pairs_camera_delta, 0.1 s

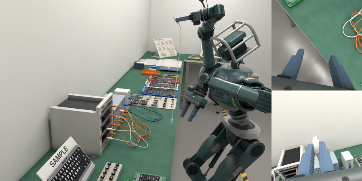R 231 -384 1385, -94 11 33, 28 -30 91, 11. L 253 132 1275, -47 88 5, -46 -29 84, 50. Base. Camera 1544, 4 -95 -31

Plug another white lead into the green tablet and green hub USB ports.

R: position x=+0 y=+0 z=+0 grip=-11 | L: position x=+0 y=+0 z=+0 | base forward=+11 left=+35 turn_left=-2.1
